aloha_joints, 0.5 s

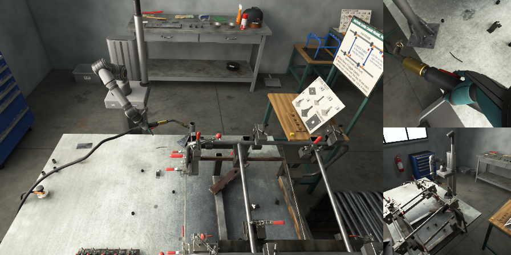R joints 11 50 40 108 -9 42 17, 322 228 120, -82 13 -56, 57 36 -74, 12, tips 14 49 96, 21 114 88, 5 32 74. Torso joints 571. Base. Camera 1583 500 1198, -76 2 -66, -1 100 3
[0.199, 0.880, 0.703, 1.879, -0.149, 0.730, 0.304, 0.14, 0.014, 0.049, 0.096, 0.021, 0.114, 0.088, 0.005, 0.032, 0.074, 0.571, 0.000, 0.000, 0.000]

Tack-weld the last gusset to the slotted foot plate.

[0.173, 0.863, 0.699, 1.887, -0.138, 0.689, 0.351, 0.00, 0.014, 0.063, 0.087, 0.021, 0.114, 0.089, 0.007, 0.029, 0.064, 0.571, -0.002, -0.006, 0.000]
